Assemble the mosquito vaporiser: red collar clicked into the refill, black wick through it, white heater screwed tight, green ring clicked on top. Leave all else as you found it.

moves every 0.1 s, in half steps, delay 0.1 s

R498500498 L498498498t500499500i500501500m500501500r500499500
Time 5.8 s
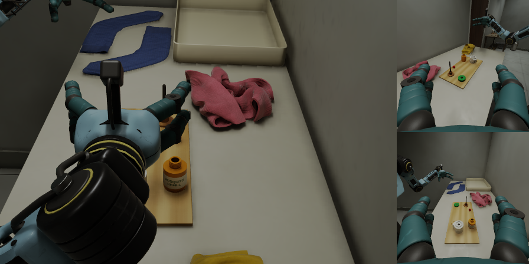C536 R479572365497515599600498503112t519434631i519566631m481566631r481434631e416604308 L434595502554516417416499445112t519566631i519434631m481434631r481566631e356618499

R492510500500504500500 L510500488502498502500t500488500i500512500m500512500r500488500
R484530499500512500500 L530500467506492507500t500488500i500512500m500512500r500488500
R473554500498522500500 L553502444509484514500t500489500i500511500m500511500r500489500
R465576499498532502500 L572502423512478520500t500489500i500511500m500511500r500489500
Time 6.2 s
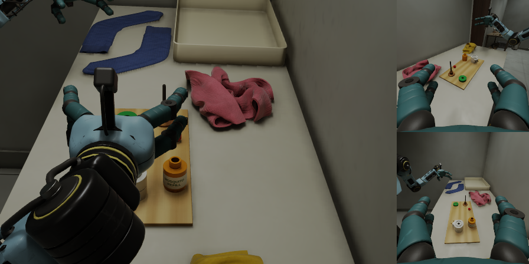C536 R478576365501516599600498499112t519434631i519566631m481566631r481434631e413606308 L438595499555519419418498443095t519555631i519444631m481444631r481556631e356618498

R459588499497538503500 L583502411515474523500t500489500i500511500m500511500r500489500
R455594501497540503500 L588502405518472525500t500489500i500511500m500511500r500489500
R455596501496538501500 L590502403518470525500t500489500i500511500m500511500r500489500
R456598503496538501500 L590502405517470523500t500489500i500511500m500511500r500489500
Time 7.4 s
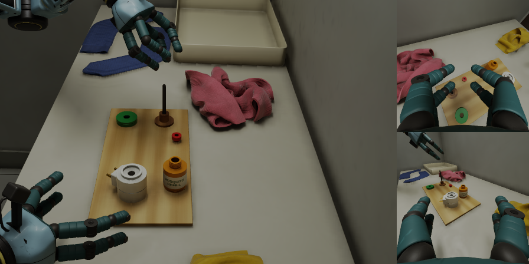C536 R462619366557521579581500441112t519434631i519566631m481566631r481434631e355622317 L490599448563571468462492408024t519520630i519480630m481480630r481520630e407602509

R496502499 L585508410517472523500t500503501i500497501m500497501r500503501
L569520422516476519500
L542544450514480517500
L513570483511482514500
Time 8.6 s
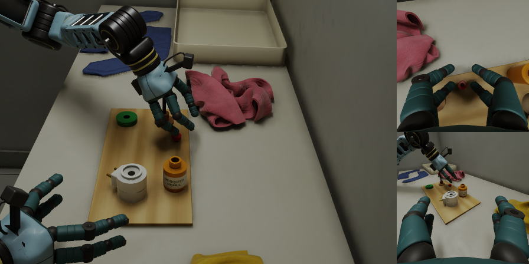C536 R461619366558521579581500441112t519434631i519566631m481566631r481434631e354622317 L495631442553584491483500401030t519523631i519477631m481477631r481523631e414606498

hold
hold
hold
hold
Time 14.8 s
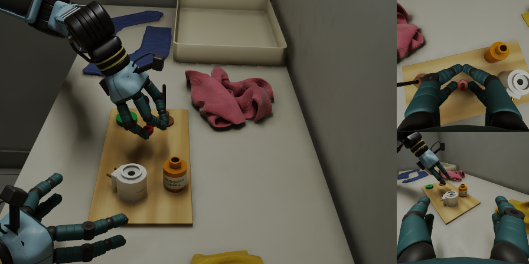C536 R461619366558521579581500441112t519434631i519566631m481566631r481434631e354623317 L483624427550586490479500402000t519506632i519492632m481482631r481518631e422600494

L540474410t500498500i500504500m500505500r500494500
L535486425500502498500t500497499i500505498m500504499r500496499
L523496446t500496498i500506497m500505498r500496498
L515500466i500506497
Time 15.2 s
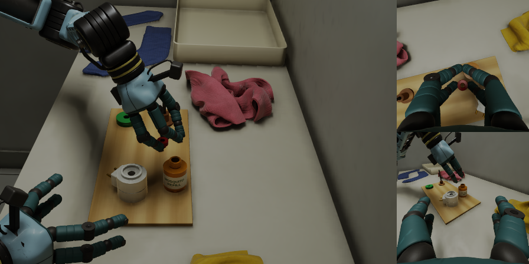C536 R461619366558520579581500441112t519434631i519566631m481566631r481434631e354622317 L490620413550586490479501402000t519506632i519493632m481483632r481516632e429599482

L507500484
hold
Lt500497499i500505498
hold
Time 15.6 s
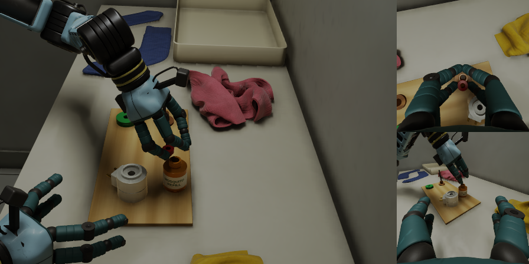C536 R461619366558520579581500441112t519434631i519566631m481566631r481434631e354622317 L492620408550586489478500402000t519505631i519493631m481484631r481516631e431598478

hold
hold
L498500500
Li500504498
Lt500498499
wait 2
L506500499
L514502497i500504498
L515502495
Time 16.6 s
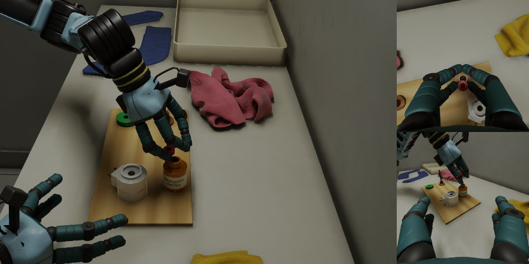C536 R461619366558520579581500441112t519434631i519566631m481566631r481434631e354622317 L493621408550586489478500402000t519506631i519493631m481484631r481516631e431598478

L511502496
L506502499t500498498
L502504502
L500506502
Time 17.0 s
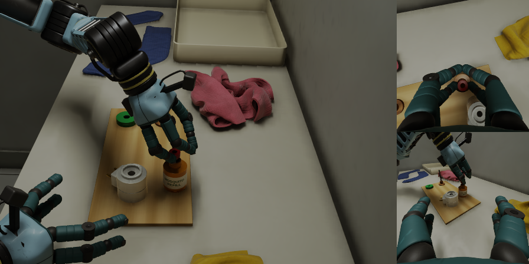C536 R461619366558520579581500441112t519434631i519566631m481566631r481434631e354622317 L495622407550586489478500402000t519506630i519493631m481484631r481516631e432598477

L500508502
L498508500
L498506500
hold
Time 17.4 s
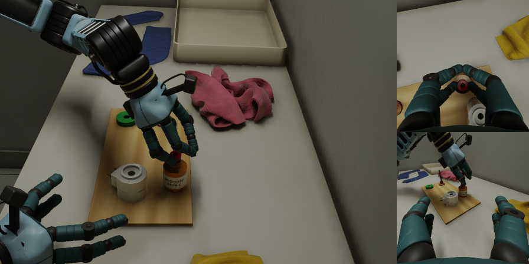C536 R461619366558520579581500441112t519434631i519566631m481566631r481434631e354622317 L495623407550586489478500402000t519506630i519493631m481484631r481516631e431598477

hold
hold
Li500503498
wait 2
Lt500500499i500502499m500504499r500496499
L498496500t500507500i500495500m500501499r500499499
L498484500t500514501i500487501m500497500r500503500
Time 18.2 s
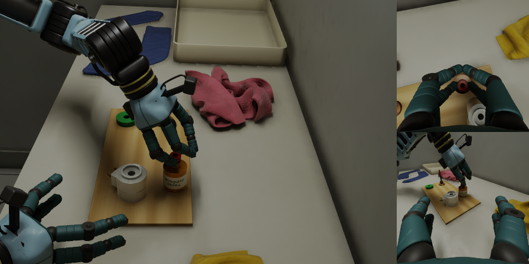C536 R461619366558520579581500441112t519434631i519566631m481566631r481434631e354622317 L495623407550586489478500402000t519507630i519493630m481484631r481516631e431598477

L498474500t500515501i500486501m500496500r500504500
L498476502t500509501r500504501
Lr500502500
hold
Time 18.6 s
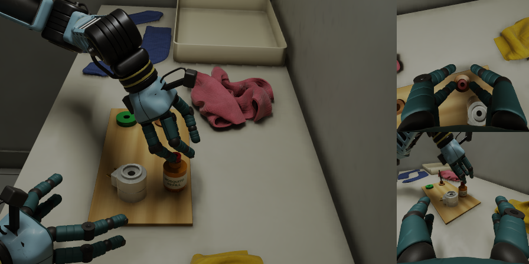C536 R461619366558520579581500441112t519434631i519566631m481566631r481434631e354622317 L495620407550586489478500402026t519521631i519479631m481480631r481520631e432597477

hold
Li500501500
Lt500499500
L498500500t500494500i500505500m500505500r500495500
Li500505500
Lt500494500i500505500m500505500
L498500500t500494500i500505500m500505500r500495500
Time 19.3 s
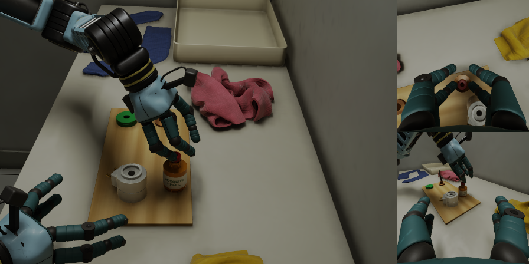C536 R461619366558520579581500441112t519434631i519566631m481566631r481434631e354622317 L495620407550586489478500402019t519517631i519482631m481482631r481517631e432597477

Lt500494500i500505500m500505500
Lt500494500i500505500m500505500r500495500
Lt500494500i500505500m500505500r500495500
Lt500494500i500505500m500505500r500495500
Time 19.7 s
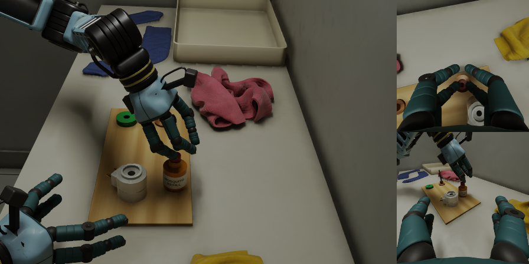C536 R461619366558520579581500441112t519434631i519566631m481566631r481434631e354622317 L495620407550586489478500402005t519509631i519488631m481489631r481512631e432597477

L498502502i500505500m500505500r500495500
L498506502i500505500m500505500r500495500
L498512502t500497499i500503499m500502499r500498499
L498518500t500495498i500506498m500505498r500495498
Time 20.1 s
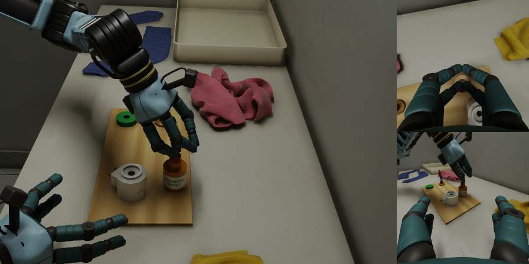C536 R461619366558520579581500441112t519434631i519566631m481566631r481434631e354622317 L495620407551586489478500402000t519505632i519492632m481493631r481508631e432597477

L498522500i500506497m500505498
L498524500t500495498
L498530500
L498534500e489518498
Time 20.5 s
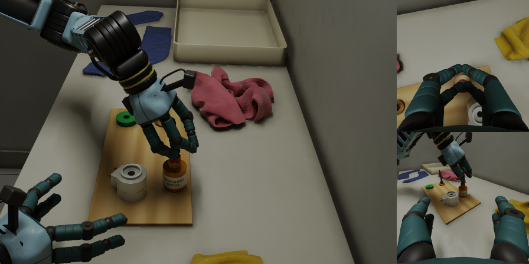C536 R461619366558520579581500441112t519434631i519566631m481566631r481434631e354622317 L495621407551585489478500402000t519504632i519492631m481495629r481509632e432597477

L498536500r500493497
L500538500t500496498
L500528500i500505497
L500512500
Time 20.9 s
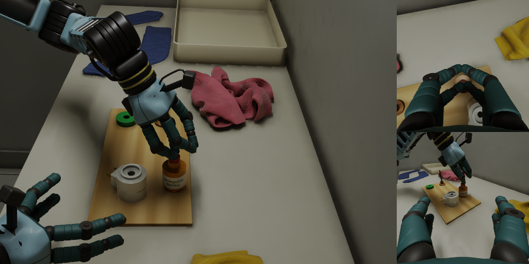C536 R460619366558520579581500441112t519434631i519566631m481566631r481434631e354622317 L495621407551585489478500402000t519504631i519492631m481495628r481509631e432598476

L500504500i500505498
L500502500t500497499
Lt500497498i500505498
hold
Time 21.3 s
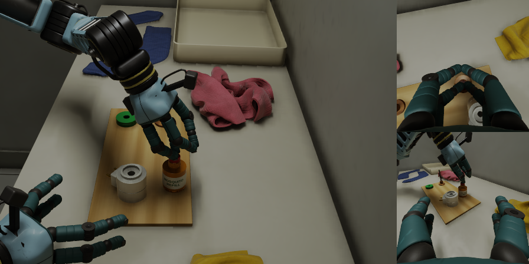C536 R461619366558520579581500441112t519434631i519566631m481566631r481434631e354622317 L495621407550586489478500402000t519504631i519491631m481496629r481510632e432598476

hold
Lt500498499
Lt500499499i500503498m500501500r500494498
Lt500506500i500497499m500495501r500500499
L498490500t500513500i500490500m500488501r500507499
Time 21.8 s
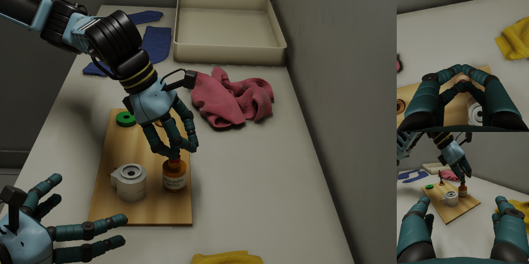C536 R461619366558520579581500441112t519434631i519566631m481566631r481434631e354622317 L495621407550586489478500402000t519505631i519491631m481495630r481509632e432598476

L499470504t500515501i500489501m500486502r500509500e512476508
L495456524500500500500t500510500m500486502r500508500e513466524
L491460553500498502500t500504500m500494501
L485470583m500498500
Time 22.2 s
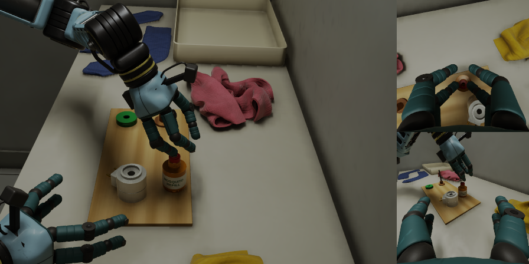C536 R461619365558520579581500441112t519434631i519566631m481566631r481434631e354622317 L495616409550586489478500402022t519519631i519481631m481482631r481517631e433593480

L483478610500498502500
L480482625501498504500i500501500
L479482631501496504500t500499500
L477484632501496504500
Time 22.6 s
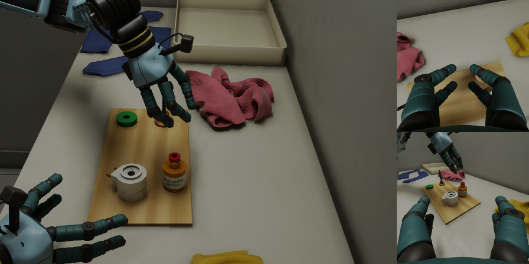C536 R461619366558520579581500441112t519434631i519566631m481566631r481434631e354622317 L492612428549586490480500402023t519520631i519481631m481481631r481518631e426592497

L477488632e435486588
L479496623501498504500
L482508608501498504500
L487518581
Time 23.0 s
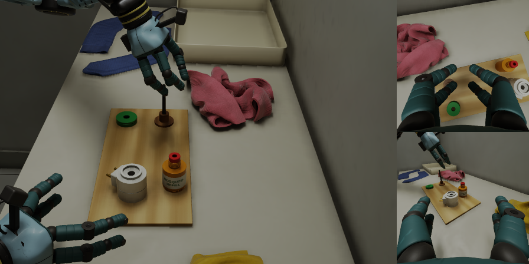C536 R461619366558520579581500441112t519434631i519566631m481566631r481434631e354623317 L489610451548587491481500402021t519519631i519481631m481481631r481518631e414589512

L492522547
L494520522
hold
hold
